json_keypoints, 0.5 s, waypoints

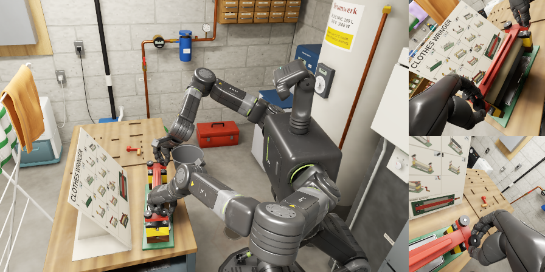R 490 -148 153, 0 -1 -100, 60 -80 1, 19, tips 15 29 124, 24 63 125, 6 63 125, -10 43 56, -22 42 51. L 481 121 153, 0 0 -100, -87 50 0, 19, tips 16 -30 124, 24 -63 125, 6 -64 125, -10 -42 56, -22 -42 51. Base. Camera 443 808 881, -10 -84 -54, -99 10 3
{"right": {"points": [489.3, -147.5, 273.1, 477.8, -132.6, 153.0, 501.2, -163.8, 153.3], "thumb": [14.6, 29.4, 124.3], "index": [23.9, 63.4, 125.2], "middle": [5.8, 63.5, 125.3], "ring": [-10.0, 43.2, 55.9], "little": [-21.8, 41.7, 50.6]}, "left": {"points": [481.5, 120.9, 273.1, 464.5, 130.8, 153.2, 497.9, 111.5, 153.0], "thumb": [15.6, -29.7, 124.3], "index": [24.4, -62.8, 125.1], "middle": [5.7, -63.7, 124.9], "ring": [-9.9, -42.5, 56.2], "little": [-21.7, -41.7, 51.2]}, "base": [0.0, 0.0, 0.000]}

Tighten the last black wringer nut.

{"right": {"points": [489.9, -147.7, 273.5, 491.3, -135.9, 153.4, 487.4, -160.0, 153.5], "thumb": [14.7, 33.9, 123.3], "index": [23.4, 61.0, 124.7], "middle": [5.8, 61.0, 124.8], "ring": [-10.4, 42.6, 55.9], "little": [-21.4, 41.7, 50.5]}, "left": {"points": [483.0, 121.2, 273.6, 479.3, 133.2, 153.7, 485.3, 110.2, 153.5], "thumb": [14.3, -34.2, 123.3], "index": [23.9, -60.3, 124.6], "middle": [5.7, -61.3, 124.4], "ring": [-10.0, -42.7, 55.9], "little": [-21.4, -41.7, 51.3]}, "base": [0.1, 0.0, 0.000]}
